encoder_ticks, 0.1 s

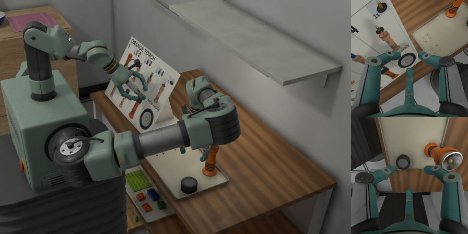R joints 106 23 -108 101 -105 90 -101, 483 -76 158, 1 0 -100, 86 -51 1, 70, tips 0 -43 146, 37 22 146, -37 21 146. L joints 47 77 -41 139 -137 79 -58, 446 289 195, 61 -27 -75, -18 -96 21, 43, tips 0 30 147, 26 -15 146, -26 -15 147. Torso joints 307. Base. Camera -176 -1074 1079, 42 72 -55, 88 -48 3
3252,2305,820,3201,852,3076,897,70,0,-43,146,37,22,146,-37,21,146,2583,2926,1586,3631,494,2942,1391,43,0,30,147,26,-15,146,-26,-15,147,307,0,0,2048

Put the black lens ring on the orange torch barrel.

3191,2327,795,3269,792,3022,968,70,0,-43,146,37,21,147,-37,21,147,2582,2925,1586,3630,495,2942,1390,44,0,29,147,25,-15,146,-26,-16,147,307,0,0,2048
